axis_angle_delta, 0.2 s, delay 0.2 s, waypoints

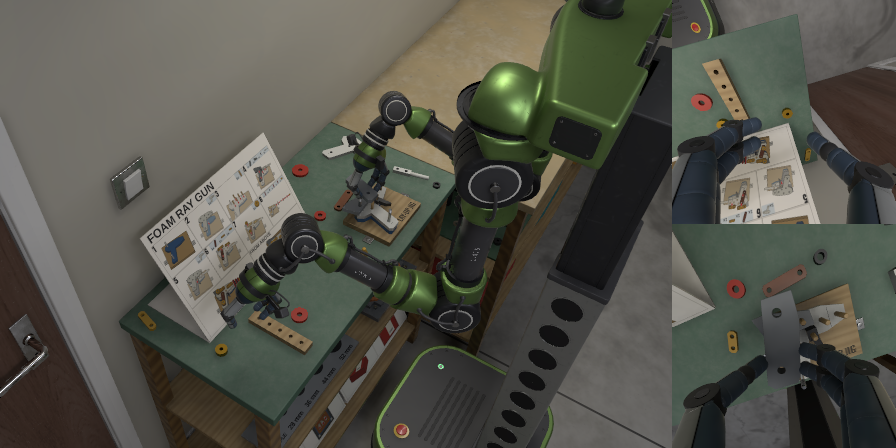R 439 -48 126, 0 -2 -100, -28 -96 2, 32, tips 0 -26 145, 12 24 146, -12 23 146. L 423 458 178, 23 11 -97, 32 93 18, 49, tips 0 34 145, 12 -32 146, -12 -32 147. Base. Camera -116 1025 1281, 35 -59 -73, -84 -54 3

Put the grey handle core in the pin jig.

right position: -6.2 -1.1 -1.6; rotation: -0.12 0.14 0.98 3.1; gripper: 1.8; thumb: 0.0 1.2 -0.3; index: 0.0 -0.9 -0.3; middle: 0.0 -0.9 -0.3
left position: 0.0 0.0 0.0; rotation: 0.36 -0.13 -0.93 0.5; gripper: 4.9; thumb: 0.0 0.0 0.0; index: 0.0 -0.1 0.0; middle: 0.0 0.0 0.0
base: 0.0 0.0 0.0
